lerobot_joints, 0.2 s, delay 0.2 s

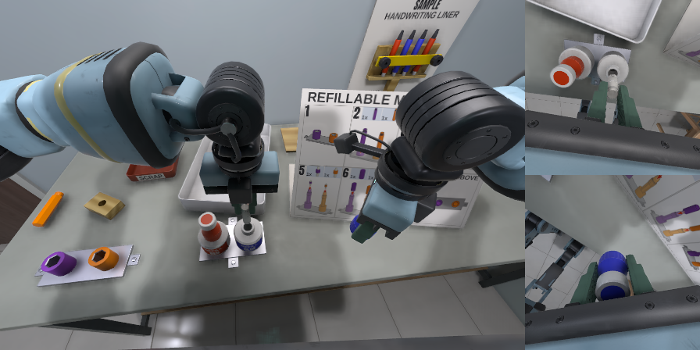R joints 127 49 -83 134 100 -96 -148, 368 -185 930, 1 -1 -100, 80 -60 1, 39. L joints 127 19 -86 111 -83 93 -88, 414 24 924, 0 1 -100, 0 -100 -1, 16. Torso joints 345. Base. Camera 213 -2 1242, 66 -2 -75, -3 -100 0
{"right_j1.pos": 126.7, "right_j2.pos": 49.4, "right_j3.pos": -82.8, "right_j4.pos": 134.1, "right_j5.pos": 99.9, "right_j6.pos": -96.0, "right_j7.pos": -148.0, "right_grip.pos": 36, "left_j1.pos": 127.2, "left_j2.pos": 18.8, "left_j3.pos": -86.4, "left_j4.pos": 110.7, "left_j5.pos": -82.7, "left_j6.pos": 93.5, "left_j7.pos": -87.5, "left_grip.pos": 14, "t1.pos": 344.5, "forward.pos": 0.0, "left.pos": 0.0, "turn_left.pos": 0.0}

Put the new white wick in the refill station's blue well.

{"right_j1.pos": 126.8, "right_j2.pos": 49.4, "right_j3.pos": -82.7, "right_j4.pos": 134.1, "right_j5.pos": 99.9, "right_j6.pos": -96.0, "right_j7.pos": -148.0, "right_grip.pos": 27, "left_j1.pos": 125.8, "left_j2.pos": 18.9, "left_j3.pos": -87.4, "left_j4.pos": 111.2, "left_j5.pos": -84.6, "left_j6.pos": 92.4, "left_j7.pos": -87.4, "left_grip.pos": 12, "t1.pos": 344.6, "forward.pos": 0.0, "left.pos": 0.0, "turn_left.pos": 0.0}
